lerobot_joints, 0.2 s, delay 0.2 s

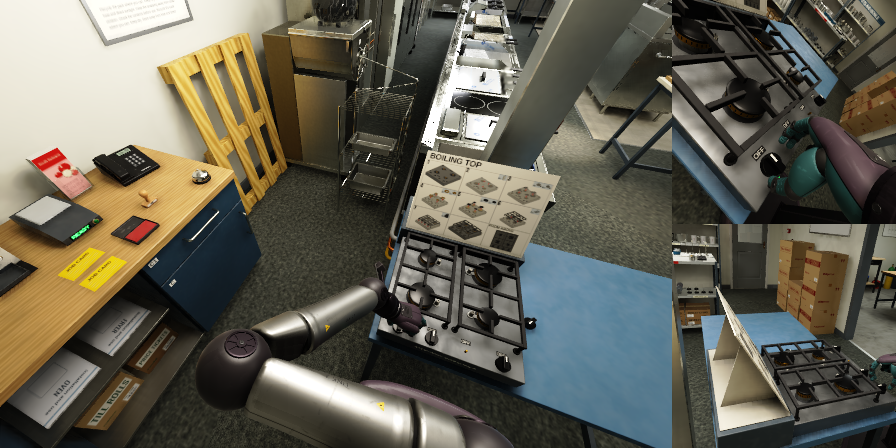R joints -92 79 -61 121 54 40 73, 362 99 99, 0 0 -100, 29 -96 0, 52, tips 14 14 124, 24 80 126, 6 81 125, -10 42 60, -22 40 55. Torso joints 822. Base. Camera 14 184 885, 62 23 -75, 35 -94 0
{"j1.pos": -91.9, "j2.pos": 79.1, "j3.pos": -61.0, "j4.pos": 121.3, "j5.pos": 53.8, "j6.pos": 39.8, "j7.pos": 73.4, "grip.pos": 54, "thumb_x.pos": 14.4, "thumb_y.pos": 13.8, "thumb_z.pos": 124.3, "index_x.pos": 23.5, "index_y.pos": 80.2, "index_z.pos": 125.5, "middle_x.pos": 5.8, "middle_y.pos": 80.6, "middle_z.pos": 125.0, "ring_x.pos": -10.5, "ring_y.pos": 42.3, "ring_z.pos": 59.8, "little_x.pos": -21.7, "little_y.pos": 40.2, "little_z.pos": 54.7, "t1.pos": 822.2, "forward.pos": 0.0, "left.pos": 0.0, "turn_left.pos": 0.0}

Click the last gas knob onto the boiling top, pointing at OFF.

{"j1.pos": -78.1, "j2.pos": 63.3, "j3.pos": -61.5, "j4.pos": 130.0, "j5.pos": 52.4, "j6.pos": 19.2, "j7.pos": 44.5, "grip.pos": 53, "thumb_x.pos": 14.7, "thumb_y.pos": 13.8, "thumb_z.pos": 124.3, "index_x.pos": 23.3, "index_y.pos": 79.7, "index_z.pos": 125.6, "middle_x.pos": 5.8, "middle_y.pos": 79.0, "middle_z.pos": 125.1, "ring_x.pos": -9.5, "ring_y.pos": 39.3, "ring_z.pos": 63.9, "little_x.pos": -20.7, "little_y.pos": 38.2, "little_z.pos": 57.7, "t1.pos": 822.3, "forward.pos": 0.0, "left.pos": 0.1, "turn_left.pos": 0.0}
